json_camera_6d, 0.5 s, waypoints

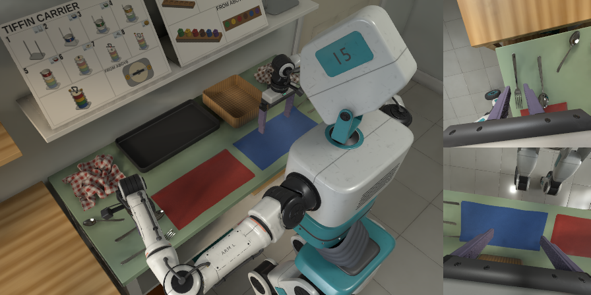R 203 -100 1485, -1 67 74, -76 47 -44, 128. L -237 279 1215, 0 67 74, -60 -59 53, 36. Base. Camera 1942, 0 -67 -74
{"right": {"position": [0.203, -0.100, 1.485], "rotation": [0.646, 0.567, -0.512, -0.763, 0.475, -0.438], "gripper": 0.128}, "left": {"position": [-0.237, 0.279, 1.215], "rotation": [-0.799, 0.445, -0.405, -0.602, -0.594, 0.534], "gripper": 0.036}, "base": [0.000, 0.000, 0.000]}

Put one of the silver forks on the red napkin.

{"right": {"position": [0.203, -0.100, 1.485], "rotation": [0.646, 0.566, -0.512, -0.763, 0.475, -0.438], "gripper": 0.128}, "left": {"position": [-0.241, 0.311, 1.243], "rotation": [-0.820, 0.420, -0.389, -0.573, -0.609, 0.548], "gripper": 0.036}, "base": [0.000, 0.000, 0.000]}
